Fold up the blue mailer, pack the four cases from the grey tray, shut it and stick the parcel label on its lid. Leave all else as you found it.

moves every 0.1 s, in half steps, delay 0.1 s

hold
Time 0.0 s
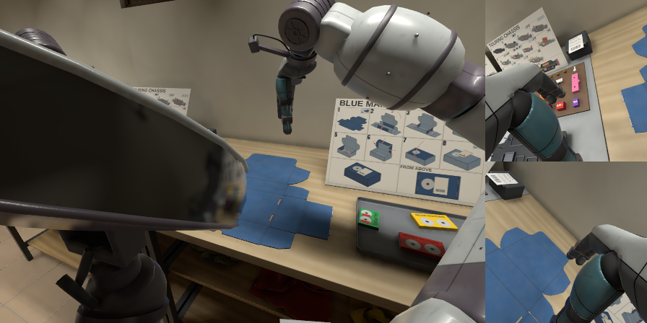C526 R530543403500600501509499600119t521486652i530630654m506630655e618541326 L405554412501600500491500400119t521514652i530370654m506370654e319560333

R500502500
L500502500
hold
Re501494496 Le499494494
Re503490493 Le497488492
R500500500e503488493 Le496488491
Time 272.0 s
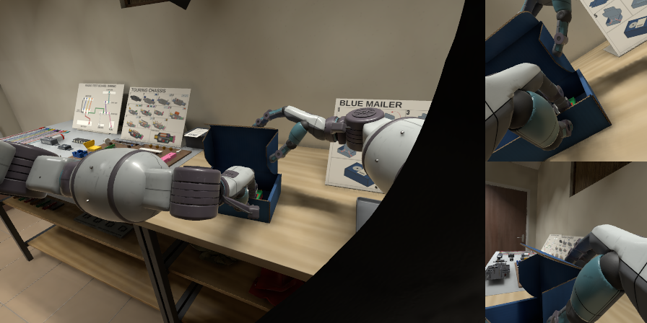C526 R518560408424563518467440573093t521503654i530616655m505617655e573547270 L501595376513592537471539413000t521444649i532428654m505427654e375558365

R494506509507498503500t500503500i500498500
R495506509509498503500
R497508509511496504500t500503500i500498500m500498500
R498506511513494506500e482516513
R498506513515494505500t499503500i500498500
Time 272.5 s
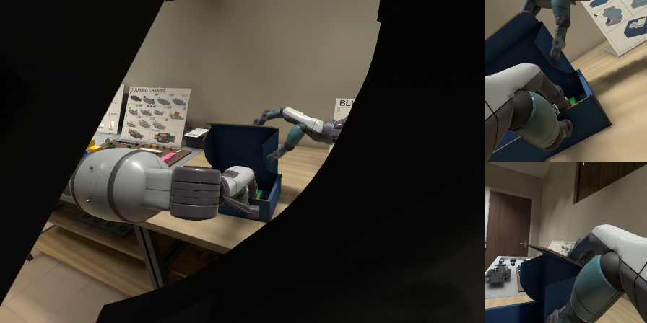C526 R517561409422559520467433566088t523505654i530613655m506614655e570550272 L501595376513592537471539413000t521444649i532428654m505427654e375558365

R500504512513496506500m500498500
Rt498503500i500498500
Rt498503500
R501502504502498500500t498503500m500499500
Ri501498500m500499500
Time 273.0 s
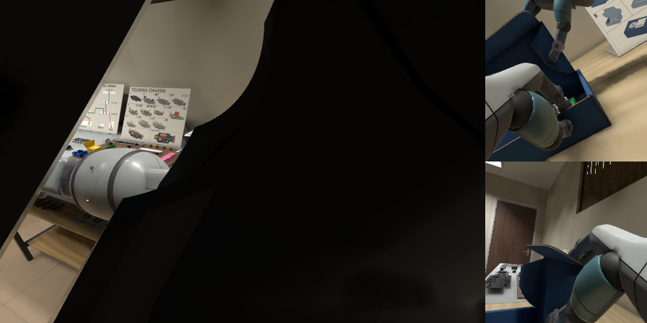C526 R516561410420556522467428561086t523506654i529612655m506613655e567552274 L501595376513592537471539413000t521444649i532428654m505427654e375558365

Rt499503500
R500502502500500500500m500499500
Rt499504500i500498500m500499500
hold
R503504504t499505500i500497500m500498500
Rt499506500
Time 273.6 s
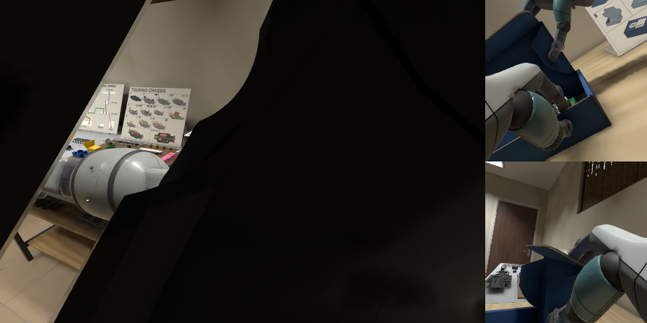C526 R516560410420556522467428561083t523507654i529610655m506611655e567552274 L501595376513592537471539413000t521444649i532428654m505427654e375558365

R502502502498502500500t499507500i500496500m500497500
R504502499489504498500t499508500i500495500m500497500
R505502495481508495500t499509500i500493500m500497500 Lt503484494i497519493m501509497
R505500495479510494500t500509500i500493500m500496500 L500520502t502488496i497516494m501508497
R505500493479508494500t500510499i500492499m500495499 L500516502t501493498i498510497m501505498
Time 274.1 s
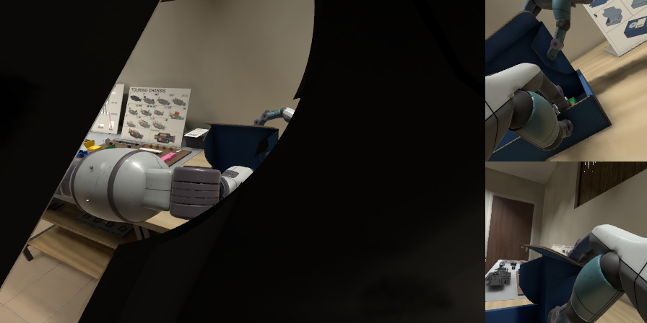C526 R517560409422559520467433567073t522513654i529606655m506607655e570550272 L501595376513592536471539413000t521444649i532428654m505427654e375558365

R507498495480502489500t500510498i500491499m500494499 L499514504t501499499i501502499m500501499
R507498495481498485500t500505500i500496500m500498500 L499510504t501500500i501501500
R508496497481494483500t500496501i500503501m500503501 L499506504m500501500
R506496497480492481500t500498501i500500501m500500501e525442524 L500502502t500500499i500501500m500501500
R506494499483492475500i500499500m500499500 L500500500t500500499i500500499m500500499
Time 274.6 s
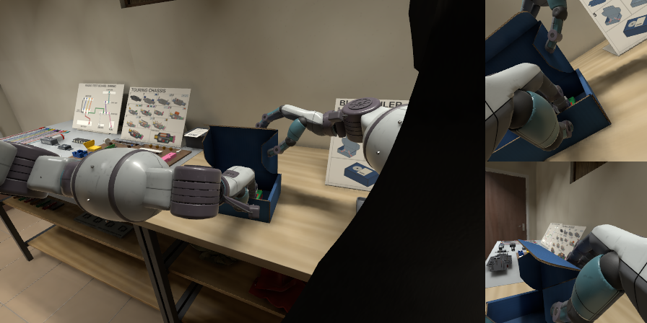C526 R519560407430571508461453579064t522518654i529602655m506604655e579536273 L501595376513592536470538412000t521446650i532426655m505426655e375558366

R506494501488496470500t500501500i500498500m500499500 L500498500t500501500i501499499m500499499
R505494503492500465500i500499500m500501500 L500494500t500506501i501495499m500494499
R504494501494502468500t500497500i500503500m500504500 L500492498i500497499m500496500
R502496502497500482500t500494500i500507500m500506500 L500494498t500511502i499495500m500495501
R500504500499500494500t500493500m500504500 L499488496t500510503i498497501m500498501
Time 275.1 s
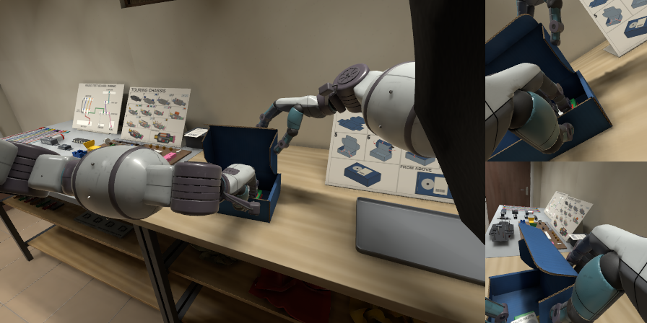C526 R521558407450586500450471582066t522517654i529602655m506604655e583524277 L502593376513592536470538412008t521451650i533423654m505421654e375557366

Ri500503500m500502500 L496466491t500512503i498495501m500495501e504490509
Rt501497500i500499500 L485444486498500502500m500497500e501480516
L461436489499500504500t500508501i499495500m500495500e483476517
Rt501501500 L437448497497498509500t500502500i499499500m500499500e460474515
Rt500502500 L415468511498496511500t500504500i500497500m500497500e435472512
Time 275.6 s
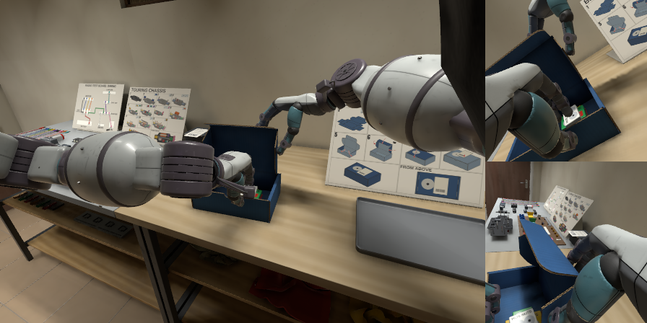C526 R521558407452588500450473582077t522510654i529607655m506608655e584523278 L498582374511593536470537412029t521466653i530417655m505416654e374554369

Rt499497500i501502500 L403484523498496513500t500502500i500499500m500499500e418468507
Rt500499500i501501500m500499500 L397494526496496513500t500506500i500496500m500495500e409468504
Rt500504500i501498500m500498500 L397494526496496513500t500502500i500499500m500499500e409466500
Rt500511499i500493499m500496499 L399492526496496513500t500504500i500496500m500496500e410462498
Rt501517499i500489500m500494499 L405492527496496513500t501502500i500498500m500499500e416458495
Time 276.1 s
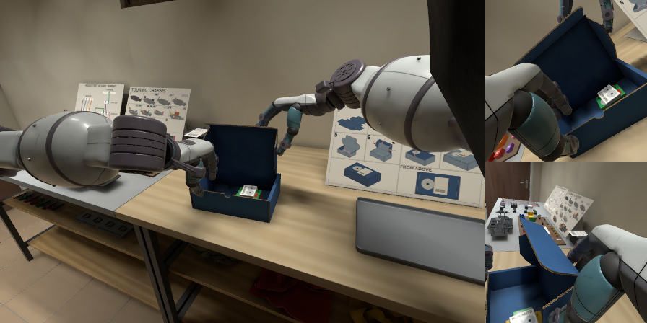C526 R521559407452588499450473582076t521510654i530607655m506606655e584523278 L470577380500594533469532410038t521471653i530413655m505412655e348543370

Rt501511499i500493500m500496499 L420494531496496513500t501504500i500496500m500497500e432460496
Rt500507499i500493500m500493500 L442496537495496515500t500502500i500499500m501499500e458466501
Rt500502499i500495499m500493500 L465498541489496520500t500505500i500496500m501496500e488472510
Rt499500500 L481498544488496522500t500502500i500498500m500499500e509476519
Ri500497500 L492498548488496522500t500505500i500495500m500496500
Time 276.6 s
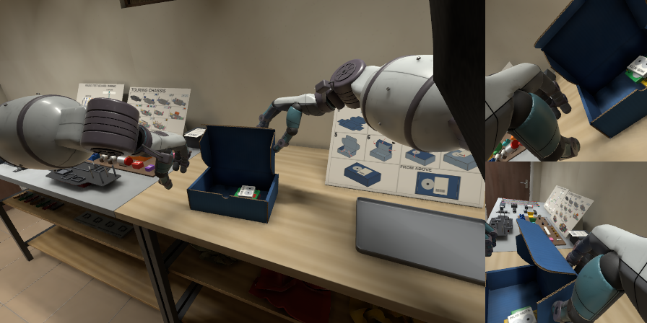C526 R520559407452588500450473582054t522523653i530597655m506597654e583523278 L453576387488595528468523408045t521475653i530409655m506409655e338536370

Rm500498500 L498502547487496519500t500501500i500499500m500499500
Rt501500500 L503498542487498508500t500504500i500496500m500496500
Rm500499501 L506498533487498494500t500501500i500499500m500499500
Rm500499501 L502500524484496480500t500504500i500496500m500496500
L502500520485496470500t500502500i500499500m500499500
